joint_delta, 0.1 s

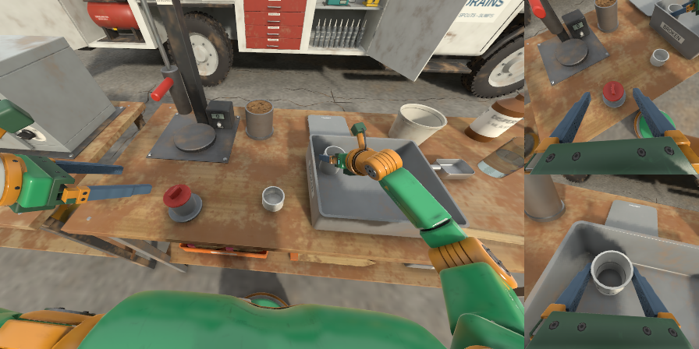R joints 48 42 -44 90 -142 59 28, 557 -199 63, 74 10 -67, 15 -99 1, 69. L joints -7 66 62 129 -78 106 3, 309 286 215, 59 -28 -76, -44 -90 -1, 80. Torso joints 750. Camera 127 8 492, 61 5 -79, 8 -100 0

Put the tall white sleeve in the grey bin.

R499500500499501499500511
